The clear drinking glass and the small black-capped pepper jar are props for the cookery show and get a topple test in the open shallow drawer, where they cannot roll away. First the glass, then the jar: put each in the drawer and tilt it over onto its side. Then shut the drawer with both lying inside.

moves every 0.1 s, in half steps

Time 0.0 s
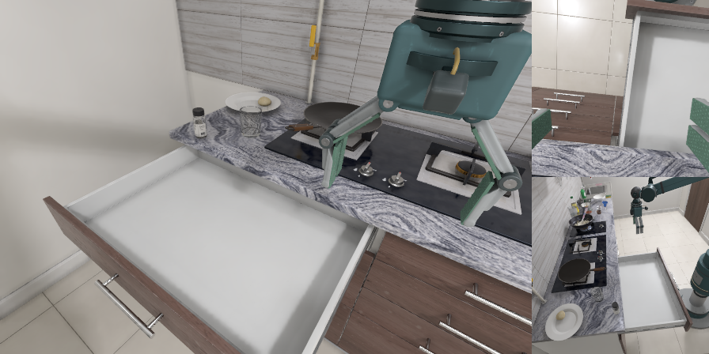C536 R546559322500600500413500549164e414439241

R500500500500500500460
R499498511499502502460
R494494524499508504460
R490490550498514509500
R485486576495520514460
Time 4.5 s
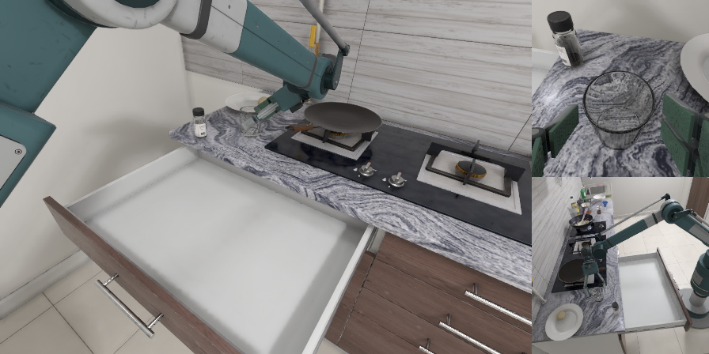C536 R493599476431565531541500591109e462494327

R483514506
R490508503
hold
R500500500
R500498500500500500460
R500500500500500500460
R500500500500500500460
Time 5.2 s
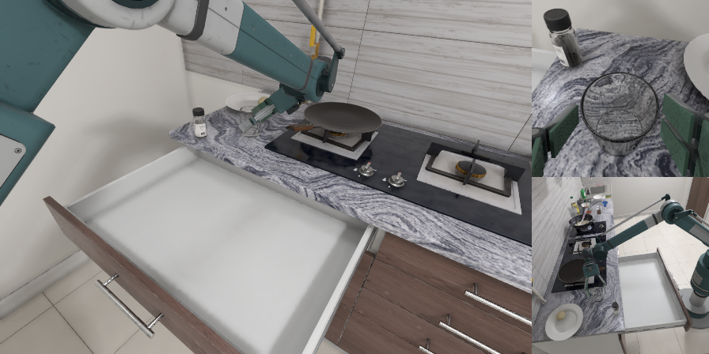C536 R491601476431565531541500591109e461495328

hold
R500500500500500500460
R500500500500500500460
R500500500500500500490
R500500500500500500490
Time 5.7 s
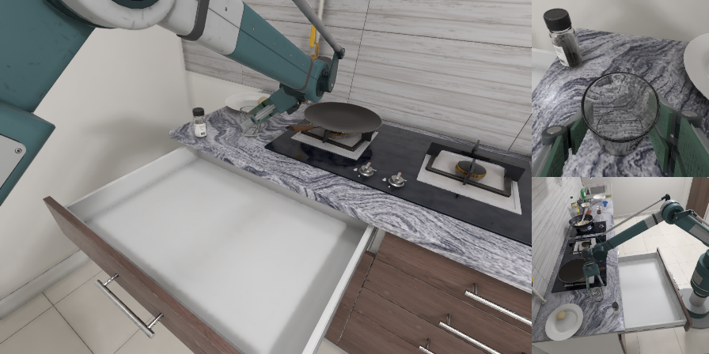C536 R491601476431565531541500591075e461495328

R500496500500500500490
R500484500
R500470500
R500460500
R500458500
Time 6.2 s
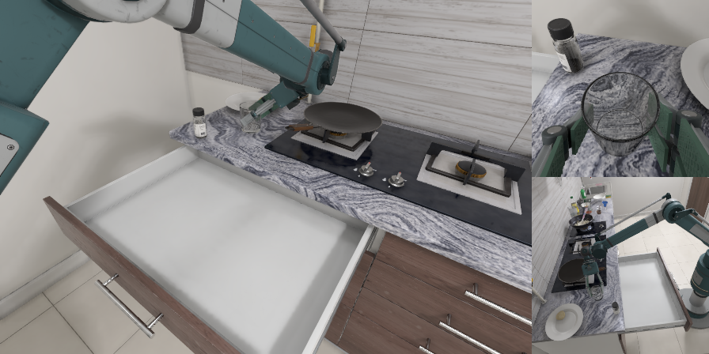C536 R491595477431566531541500591075e460493327

R500472500
hold
hold
hold
R492496486
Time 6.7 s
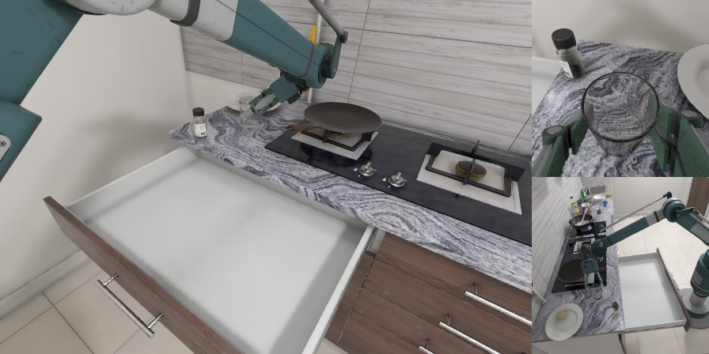C536 R491592477431565531541500591075e459492326

R482494470500502500500
R466488447
R452486428
R445484415498500499500
R442486412
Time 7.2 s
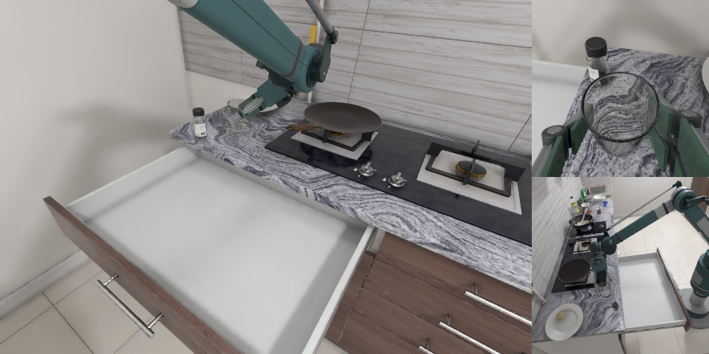C536 R482590464432565534544499590075e451476313

R440488410496500501500
R442492410
R442496410498498501500
R442502412498498501500
R442510412
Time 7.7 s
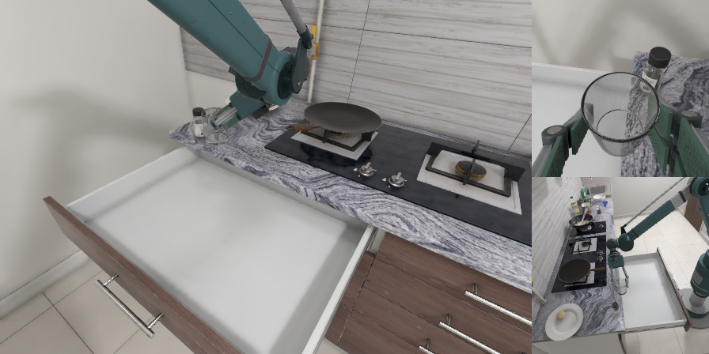C536 R466588439433565536546498589075e440460295

R445524415496498501500
R449544422496500501500
R455562431
R466580449
R479594466496498499500
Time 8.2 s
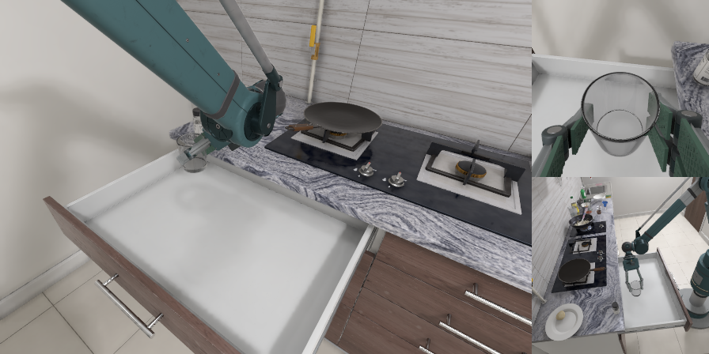C536 R451602417433565537548499588075e435455289

R489602480
R495598489497500497500
R499590496497500497500
R499576498
R502560499
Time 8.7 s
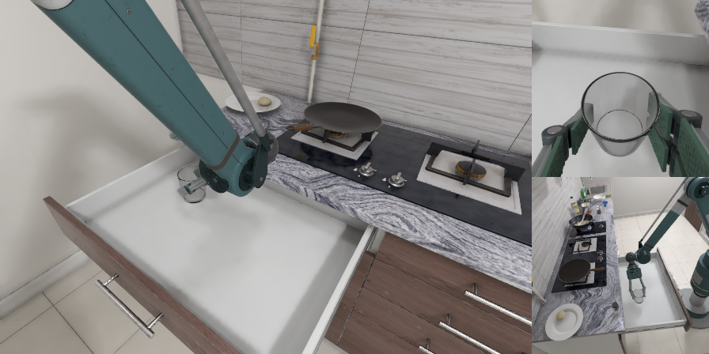C536 R449628414433565537548499588075e444465302

R502546499
R502530499
R500518500
R500506500
hold
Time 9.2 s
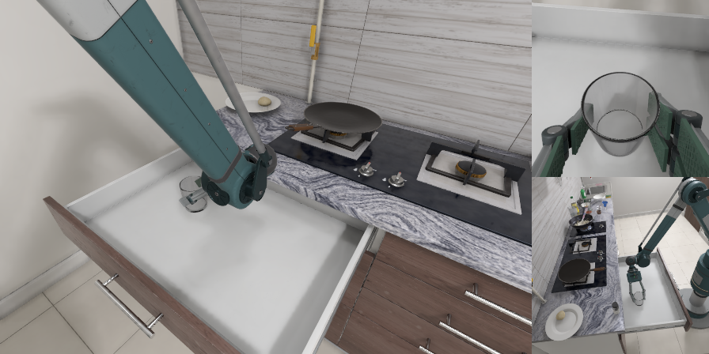C536 R449636414434565536548500588075e447469306

hold
R498498501497500495500
R495496503493500489500
R489494505489500480500
R487494507487502474500
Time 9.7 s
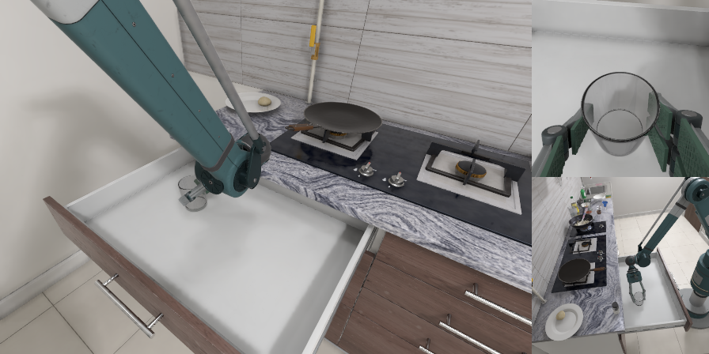C536 R448635414438571533547501588075e441465304

R484494508486502471500
R484494508488502470500
R482496511486500471500
R482496511487500472500
R482498511487500472500
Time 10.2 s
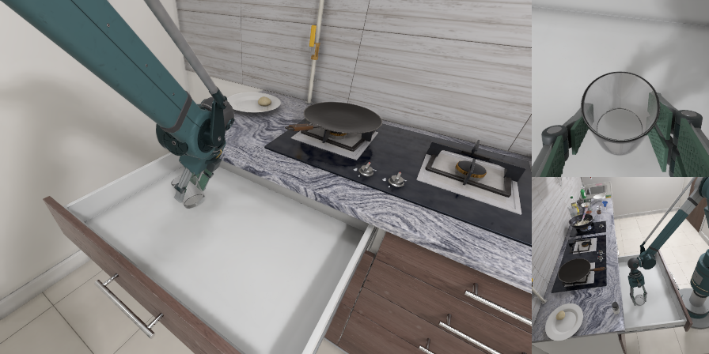C536 R444633417462590520548501588075e426458300

R482500509486500471500
R482500509486500471500
R482502509486500471500
R482504511484500471500
R480504511484500471500
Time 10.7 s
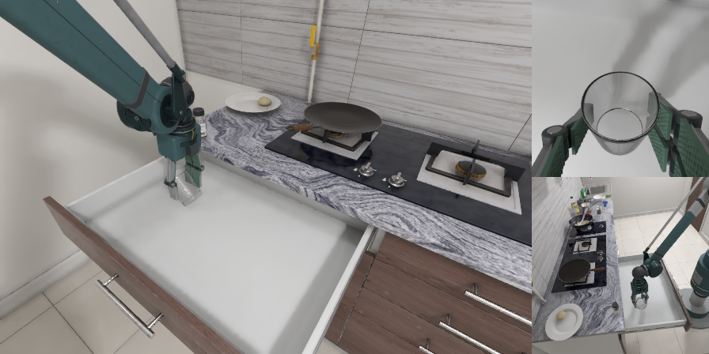C536 R438633419493600503548500588075e415457302

R482506511486500471500
R482506509486500471500
R482508511484500471500
R482510511482500472500
R484510510482500470500
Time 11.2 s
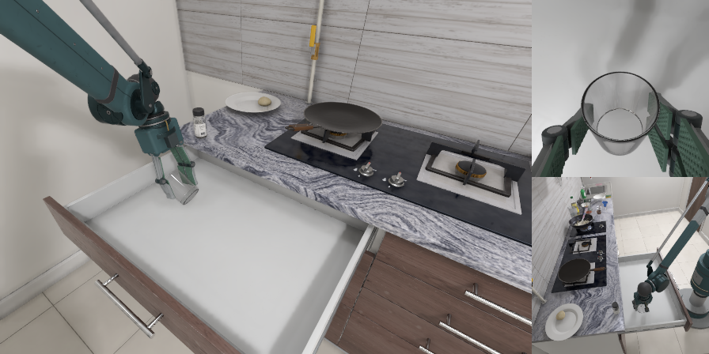C536 R433634422522597488548500588075e405462312

R484510508484500471500
R484512508484500471500
R486512508482500472500
R487512507485500473500
R489512505488500478527
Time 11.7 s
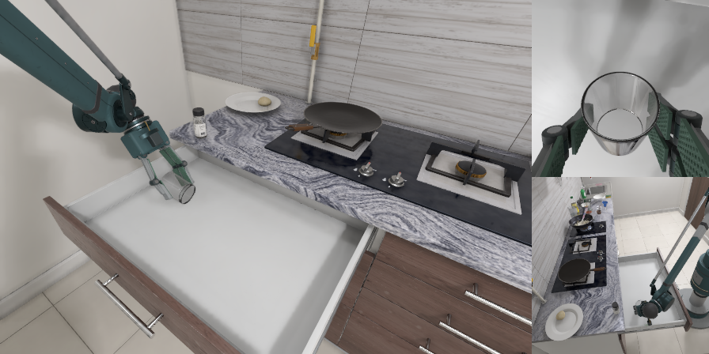C536 R430638424548584475548499588075e395473326

R492508502490500486500
R496506501494500491500
hold
hold
R500500500
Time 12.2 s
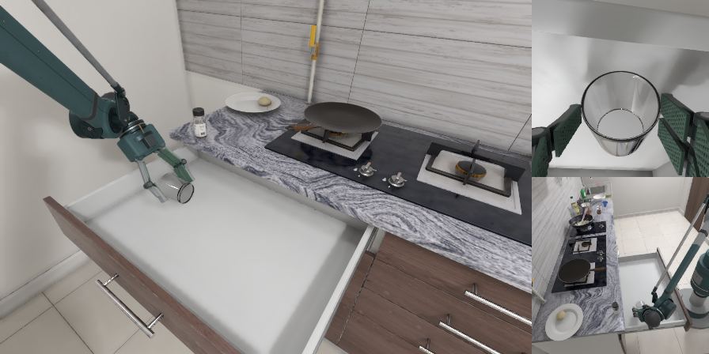C536 R429639425554579471548500588102e392477331

hold
hold
R497488503
R495472503
R491450504
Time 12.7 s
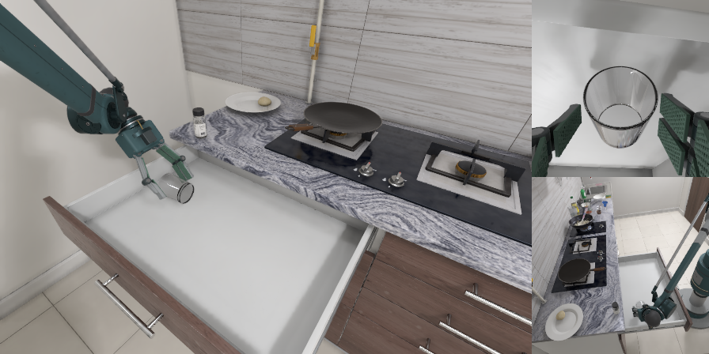C536 R428634425554579471548500588102e392476329

R487434507501500504500
R487422507507500513500
R491418506512500524474
R495416505516498529500
R500418508517498533500
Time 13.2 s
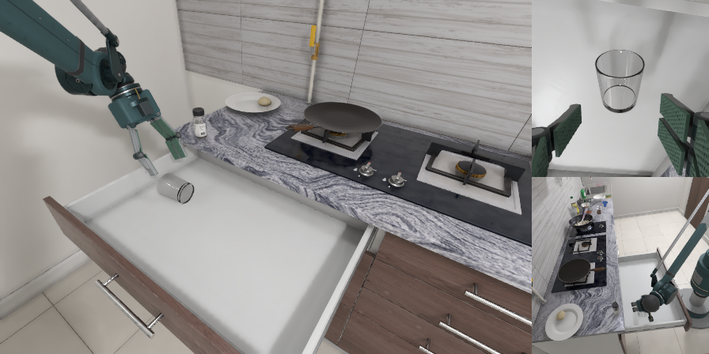C536 R425612428538590478547501588102e395463313

R504418507517498535500
R509418510519500534500
R511418512519500534500
R518420514520498536500
R525422518520498536500
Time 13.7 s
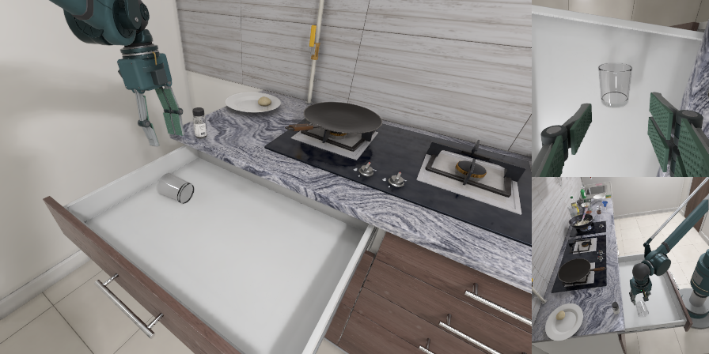C536 R428590431507600494546502589076e403451292

R533426523519500534500
R540434529519500534500
R550440533519500534500
R558452539519500534500
R563464544519498534500
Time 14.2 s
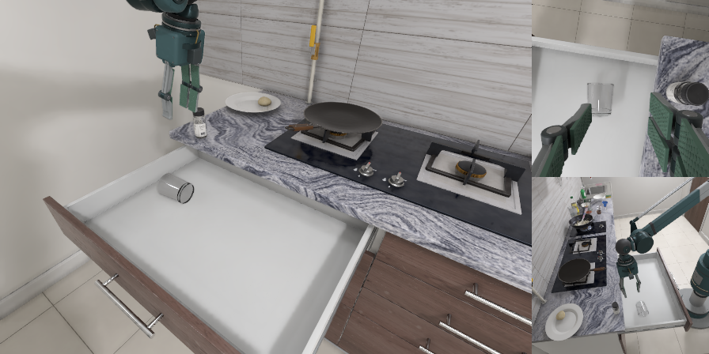C536 R439574438479597508545503589076e413449287

R566476549520498536500
R569488550520500536500
R569502552519500534500
R567514551519500534500
R561532550519500534500
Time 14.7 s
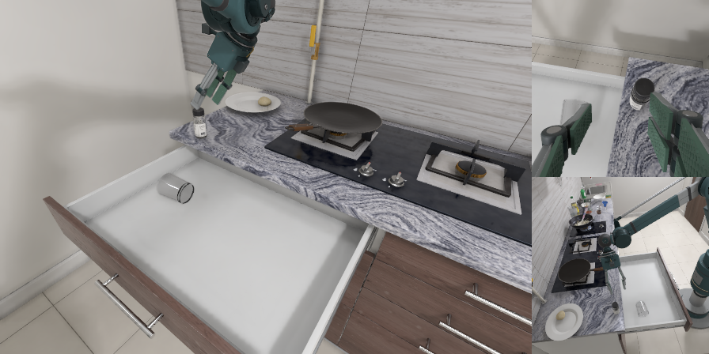C536 R457572452449583522542502591076e429458298

R549546545519500534500
R530554536519500534500
R517554525517500533500
R504542514513500526500
R500528506508500516500
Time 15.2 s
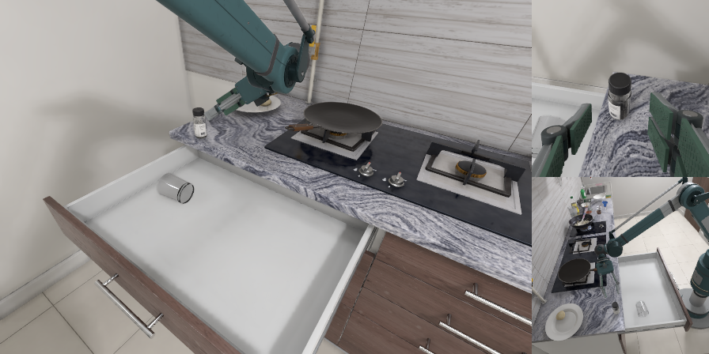C536 R464586461426558534542500591076e445472312

R498512501504500507500
R500504500501500502500
hold
hold
R487510505
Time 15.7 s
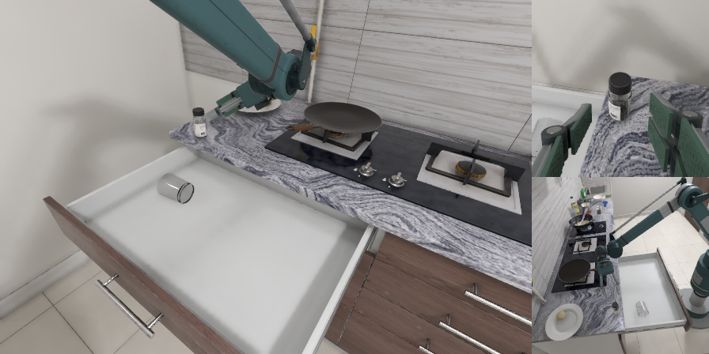C536 R464587461425556535542500591076e447473313

R472520513
R456532522
R448538524
R448538524
R459532519
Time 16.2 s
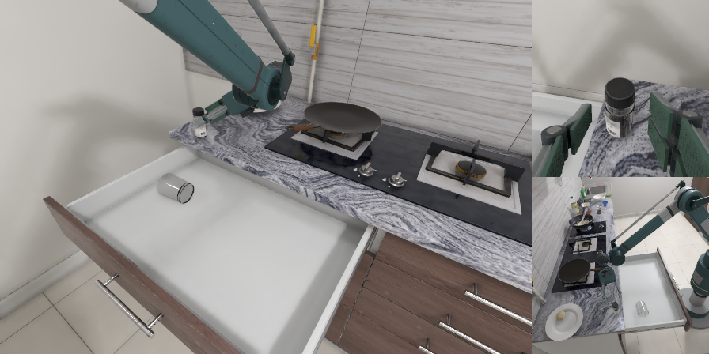C536 R451596466425556535542500591076e444476318

R474522513
R482512509
R493504504
hold
R502500499
R499500498500500500460
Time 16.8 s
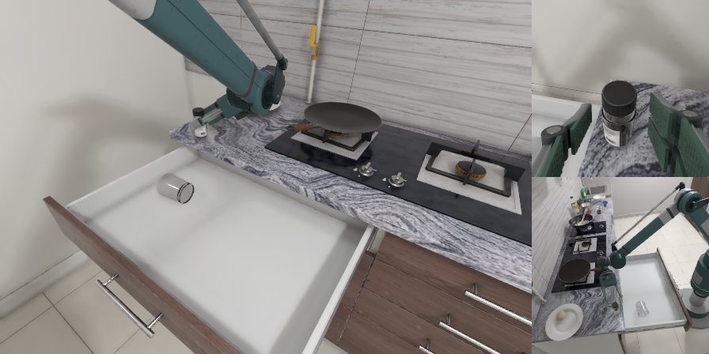C536 R448598468425556535542500591076e443477320

R500500500500500500460
R500500500500500500460
hold
hold
hold
hold
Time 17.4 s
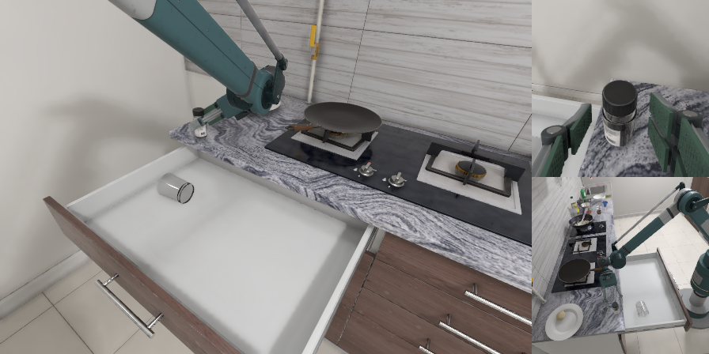C536 R448598468425556535542500591074e443477320

hold
R500500500500500500460
R500500500500500500460
R500500500500500500490
R500500500500500500490
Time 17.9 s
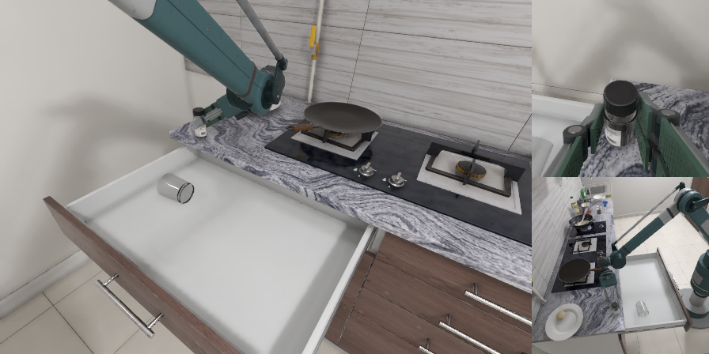C536 R448598468425556535542500591042e443477320

R500492500500500500490
R500478500
R500464500
R500458500
R500464500
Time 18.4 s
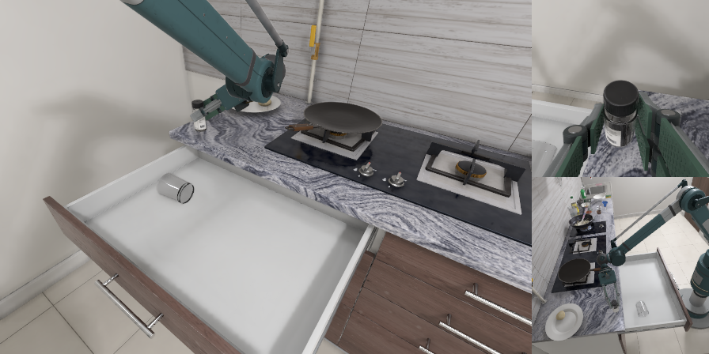C536 R448592468425557534541500591041e441474317

hold
hold
hold
hold
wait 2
R498498486
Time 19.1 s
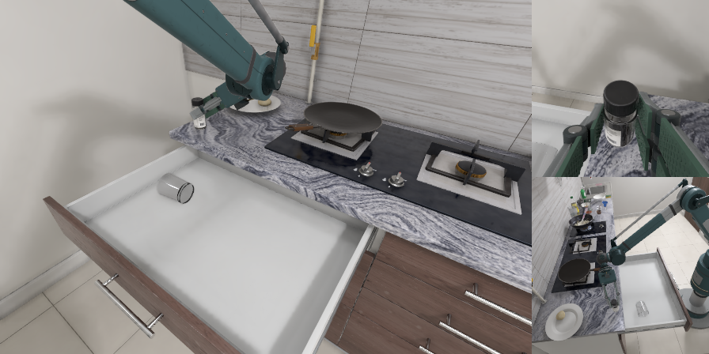C536 R448590468425556535542500591041e441474317

R493498467
R489496441
R483498420500498500500
R479496404498496501500
R479498402
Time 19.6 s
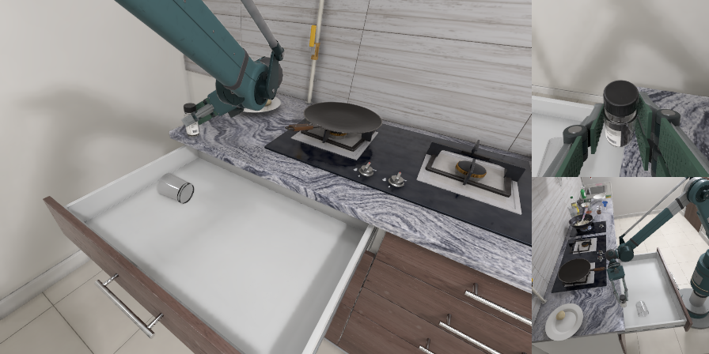C536 R445589453425555536542499591041e437465305

R480498400498494499500
R480500400
R481502402496494501500
R479504402496494501500
R479506402
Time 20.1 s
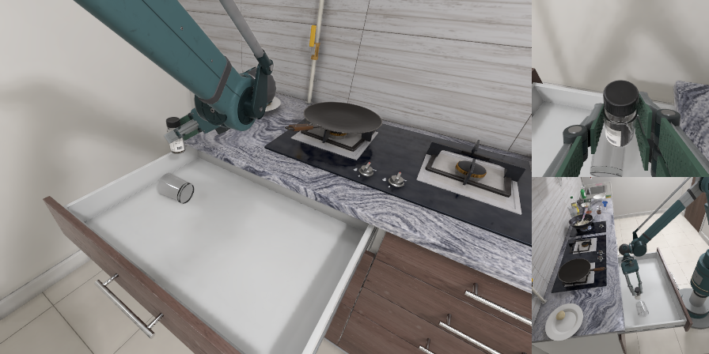C536 R439590423424555534541499591041e432454290

R480508400498494501500
R481514402
R479520404498494499500
R482534407496494499500
R485550417496494499500
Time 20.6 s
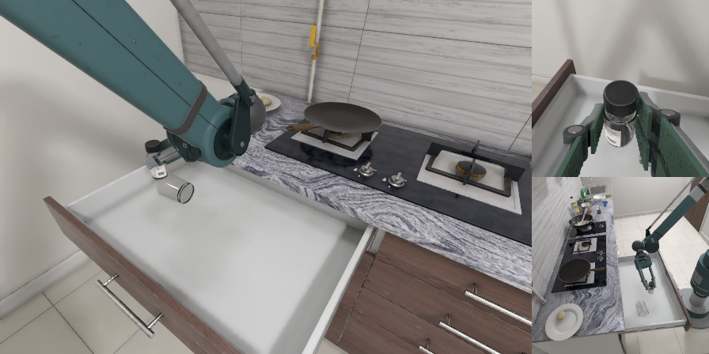C536 R433595396424555533539499592041e428448277

R487570435
R492584453498492499500
R497592474
R498594486
R500586494495496497500
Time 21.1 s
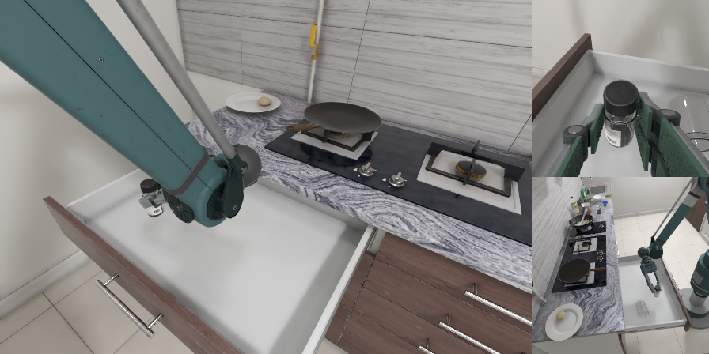C536 R430617385422554531537499593041e438455288

R502574499
R502558501
R500546500
R500530500
R500518500
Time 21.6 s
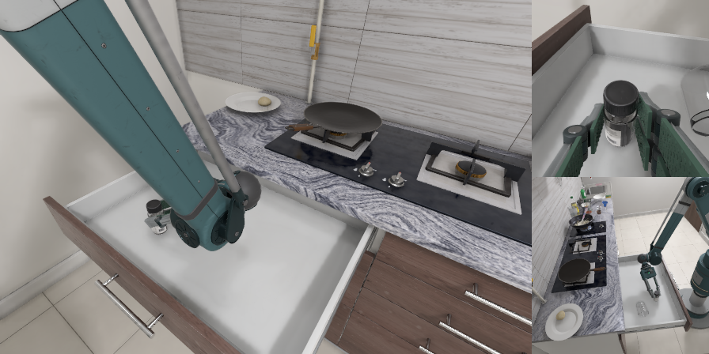C536 R430632384422555530536500593041e445464299

hold
hold
hold
R497498503498500494500
R493498504495500487500
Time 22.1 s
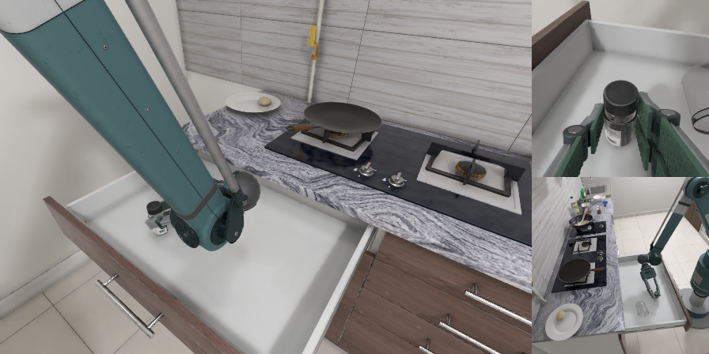C536 R430633385423557529535500594041e444463299

R487496505492500477500
R483496505490502470500
R479496506490502468500
R479498506489502466500
R479498507489502466500
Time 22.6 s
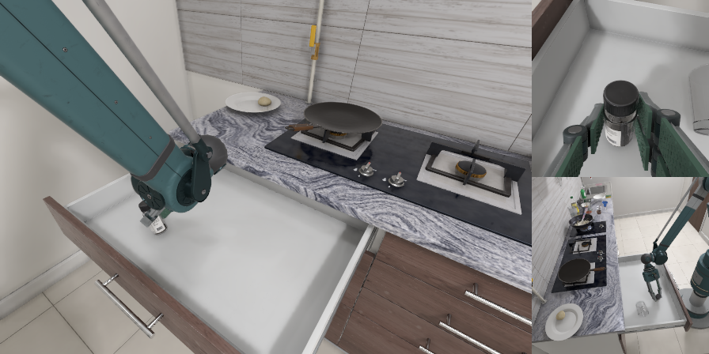C536 R426632386443580520535501594041e426453289

R477500508491502467500
R479500507491500467500
R479502507489500466500
R477502508489502466500
R477504508489500466500
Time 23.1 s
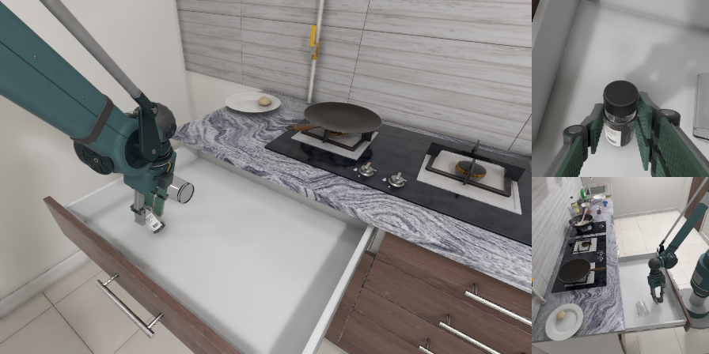C536 R420632389473596510536501593041e412447282

R479506507489500466500
R481508507487500466500
R479510507487500466500
R479510507487500466500
R481512507487500466500
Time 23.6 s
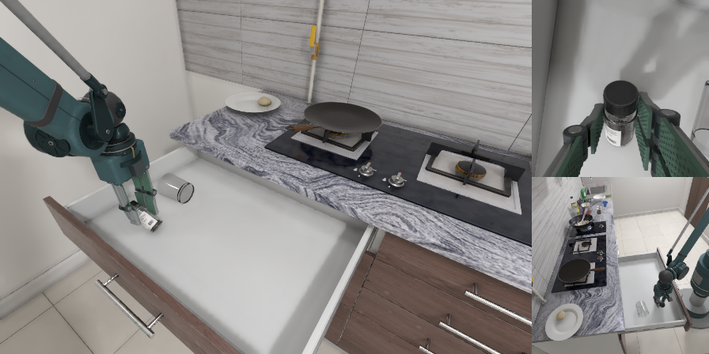C536 R414635391507600498536500593041e401449287

R483514506488500468500
R483516506488500468500
R485516504488500468500
R487514505487500472500
R491512504488500476528
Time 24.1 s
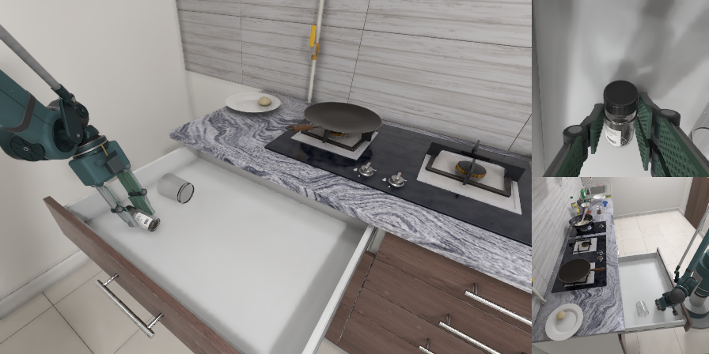C536 R410638392537592487535499594041e390455301

R492510502492500484500
R496506499496500491500
hold
R501502502
hold
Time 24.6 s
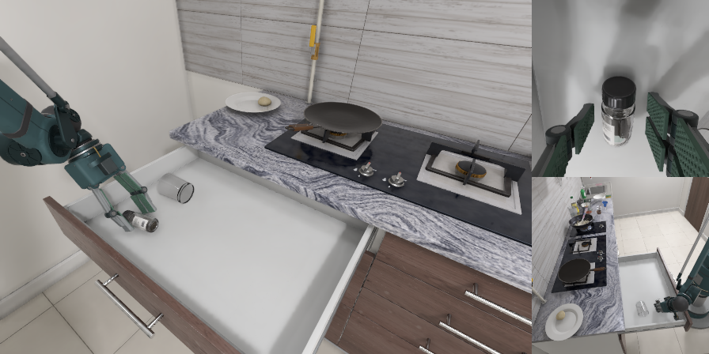C536 R409640392545588483535500594070e387459306

R500500500500500500500
hold
hold
R500498500
R498486501
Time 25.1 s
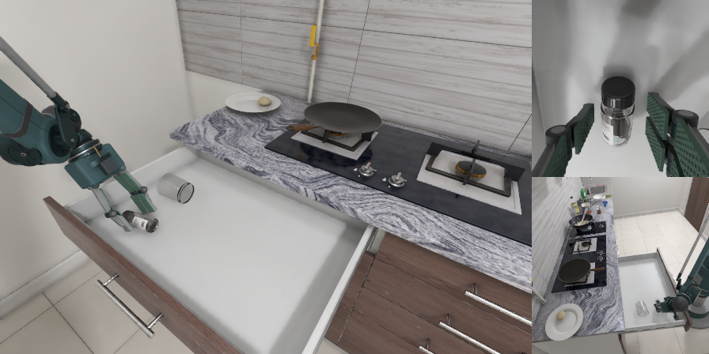C536 R409640392545588483535500594070e387459306

R496468501
R492442494
R492422484
R493414467505502503500
R498420451510504506460
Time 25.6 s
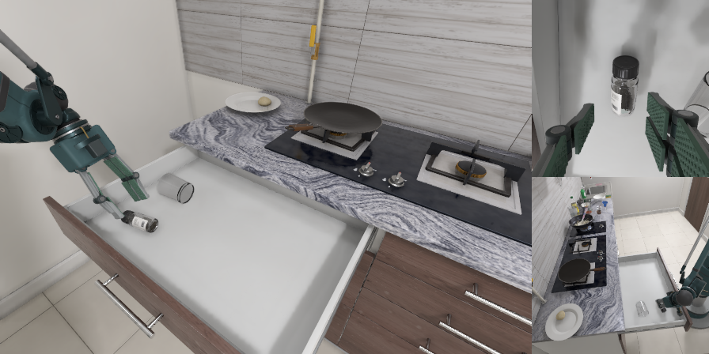C536 R407623389544588484536499593070e389450290

R503432433512504507460
R510446425512502507460
R511458416512504507500
R513468414510506508460
R512476412510504508460
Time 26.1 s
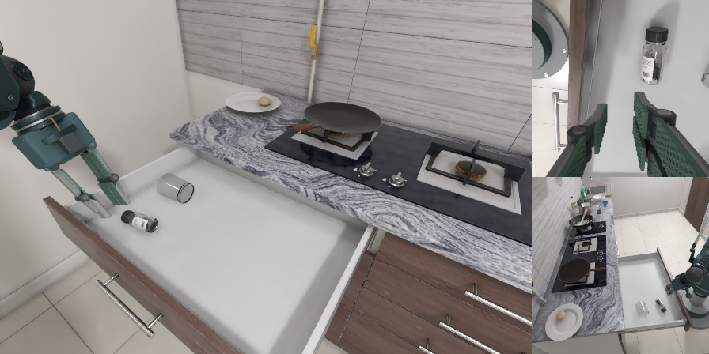C536 R409609369536593493540491591029e394439255

R512482410512504507471
R513490408512504507500
R515498405510506508500
R515506405510506508500
R515516405512504507500
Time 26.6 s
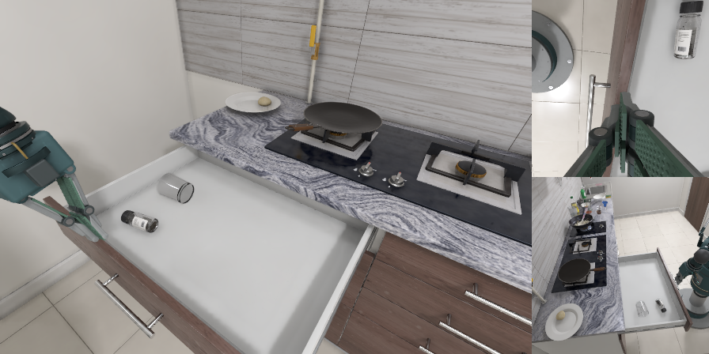C536 R413606343529596503545484588000e397437219

R513530408512504507500
R511550416512506507500
R510568433512506507500
R506582453510504508500
R505584472508504508500
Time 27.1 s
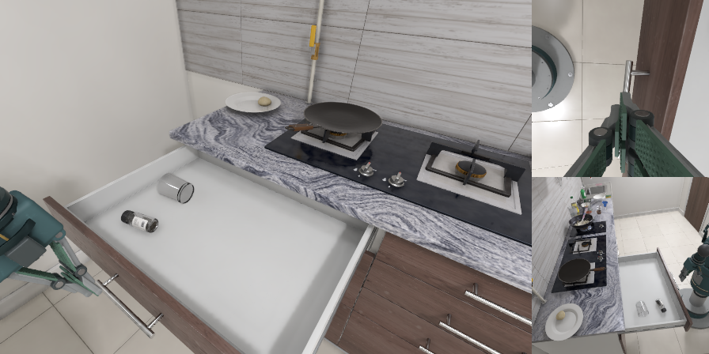C536 R416622323522596515550476583000e396439205

R506574490508504508500
R506562498506504507500
R505554503505504505500
R503542505503504505500
R502526506
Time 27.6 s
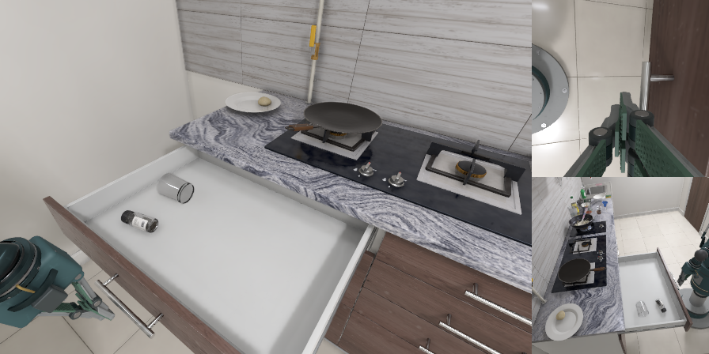C536 R417638322517596523553471580000e397437235

R501510504499502502500
hold
hold
R500500500
R502500501
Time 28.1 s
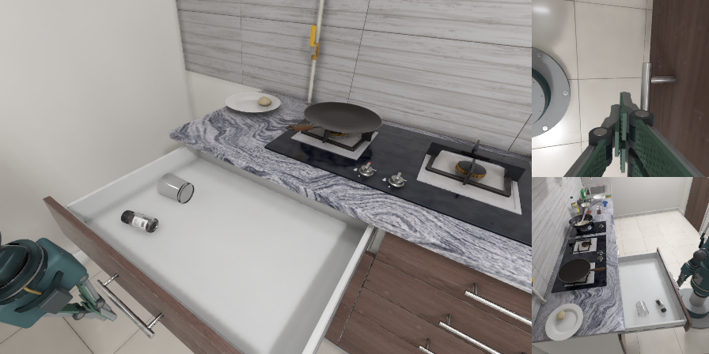C536 R417640322515596523555472579000e398437239

R503500505
R509500512
R516500521
R521500532501500498500
R527500542
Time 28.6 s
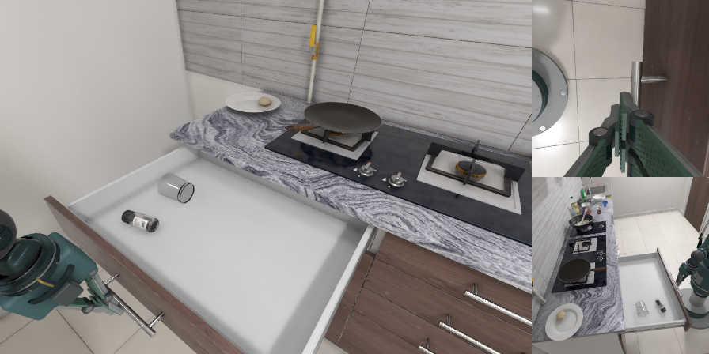C536 R420640326516596523555472579000e398438242

R537500556503500497500
R544502565505500497500
R547502570507500494500
R548500572507500494500
R548500572505500495500
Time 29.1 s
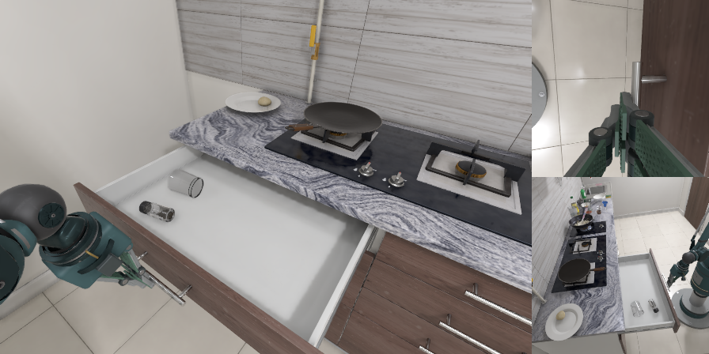C536 R432641343518594527553467578000e403439256

R548500574505500495500
R548500574507500494500
R548500572507500494500
R548500572507500494500
R548500572507500494500
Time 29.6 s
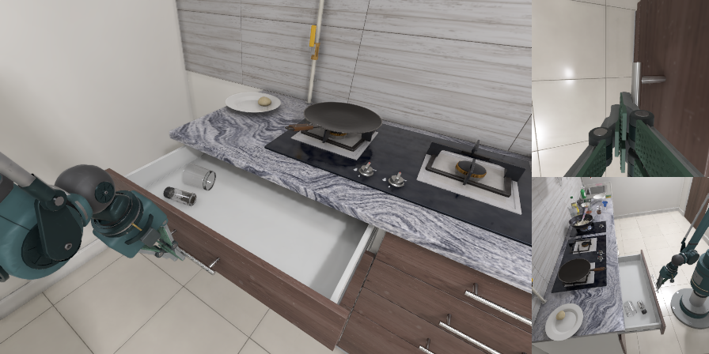C536 R445641362521592532552462576000e408443269

R548500572507500494500
R547500570507500494500
R548500572507500494500
R548500572505500497500
R548500572505500497500
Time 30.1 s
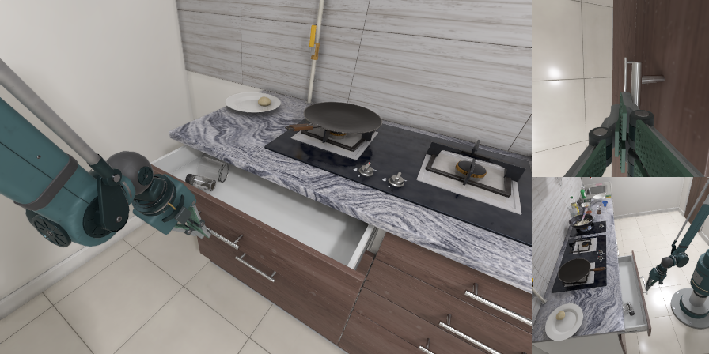C536 R458641381525590537551456574000e414447280

R548500572507500494500
R547500570507500494500
R547500570507500494500
R547500570507500494500
R547500570507500494500
